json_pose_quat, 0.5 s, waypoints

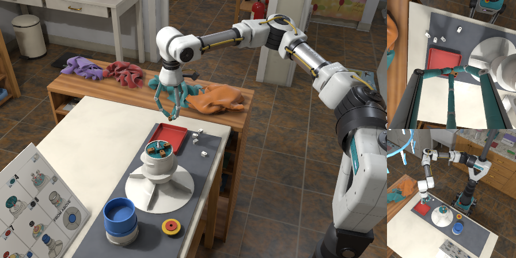R 614 -313 169, -1 0 -100, 35 94 0, 7, tips 0 -7 198, 11 6 198, -10 5 198. Base. Camera 322 717 979, 15 -76 -63, -97 -23 4
{"arm": {"position": [0.614, -0.313, 0.169], "rotation": [0.003, -0.179, -0.984, 0.000], "gripper": 0.007, "thumb": [0.000, -0.007, 0.198], "index": [0.011, 0.006, 0.198], "middle": [-0.010, 0.005, 0.198]}, "base": [0.000, 0.000, 0.000]}

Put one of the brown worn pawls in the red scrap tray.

{"arm": {"position": [0.618, -0.386, 0.059], "rotation": [0.001, -0.448, -0.894, 0.003], "gripper": 0.000, "thumb": [0.000, -0.005, 0.197], "index": [-0.005, 0.003, 0.192], "middle": [0.006, 0.003, 0.193]}}
